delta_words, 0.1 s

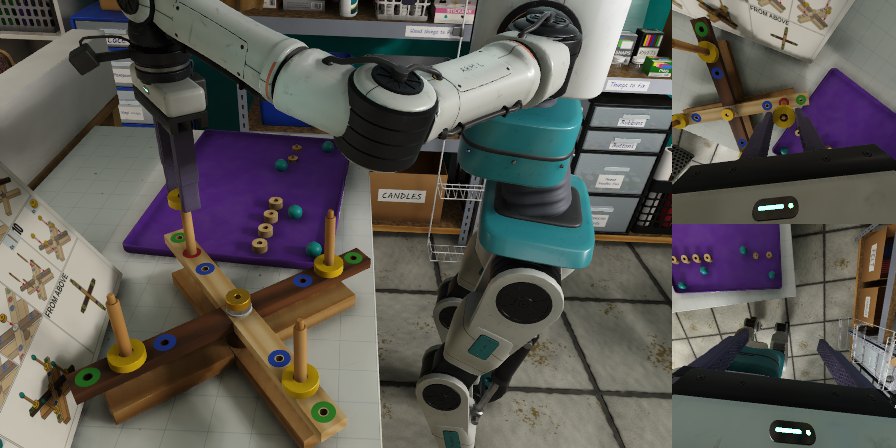R 163 221 1121, 0 100 0, 30 0 96, 128. L -197 393 627, 0 100 0, -57 0 82, 41. Base. Camera 568, 2 57 82, 100 -3 0

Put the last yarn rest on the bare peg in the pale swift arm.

R right 0 L down 2 close 40 B500500500
